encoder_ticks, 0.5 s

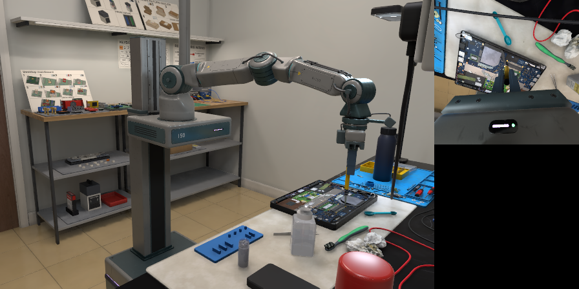R joints -21 79 -53 39 54 76 141, 774 72 131, 2 0 -100, 47 -88 1, 10. Torso joints 557. Base. Camera 1150 -848 409, -69 69 -23, 70 71 2
1812,2944,1440,2497,2665,2915,3652,10,557,0,0,2048

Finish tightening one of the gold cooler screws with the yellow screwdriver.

1825,2922,1511,2500,2592,2900,3150,0,557,0,0,2048
